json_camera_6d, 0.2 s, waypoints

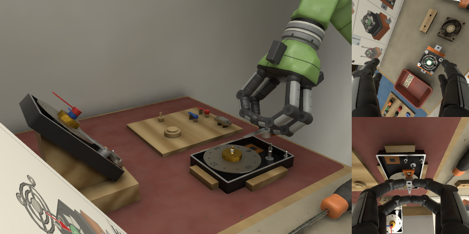R 140 22 488, -39 92 7, 53 29 -80, 10, tips 18 -15 131, 18 11 131, -18 6 128, -18 -6 128. L 312 67 148, -36 92 15, 49 5 87, 126, tips 18 74 147, 18 -74 147, -18 -74 147, -18 74 147. Camera 273, -3 -93 -37
{"right": {"position": [0.140, 0.022, 0.488], "rotation": [0.751, 0.272, 0.601, 0.534, 0.286, -0.796], "gripper": 0.010, "thumb": [0.018, -0.015, 0.131], "index": [0.018, 0.011, 0.131], "middle": [-0.018, 0.006, 0.128], "ring": [-0.018, -0.006, 0.128]}, "left": {"position": [0.312, 0.067, 0.148], "rotation": [-0.797, -0.387, 0.465, 0.485, 0.050, 0.873], "gripper": 0.126, "thumb": [0.018, 0.074, 0.147], "index": [0.018, -0.074, 0.147], "middle": [-0.018, -0.074, 0.147], "ring": [-0.018, 0.074, 0.147]}}

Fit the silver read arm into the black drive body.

{"right": {"position": [0.147, 0.038, 0.487], "rotation": [0.754, 0.273, 0.598, 0.532, 0.280, -0.799], "gripper": 0.000, "thumb": [0.018, -0.007, 0.126], "index": [0.018, -0.001, 0.123], "middle": [-0.018, 0.001, 0.125], "ring": [-0.018, -0.001, 0.125]}, "left": {"position": [0.312, 0.067, 0.148], "rotation": [-0.796, -0.387, 0.465, 0.485, 0.050, 0.873], "gripper": 0.126, "thumb": [0.018, 0.074, 0.147], "index": [0.018, -0.074, 0.147], "middle": [-0.018, -0.074, 0.147], "ring": [-0.018, 0.074, 0.147]}}
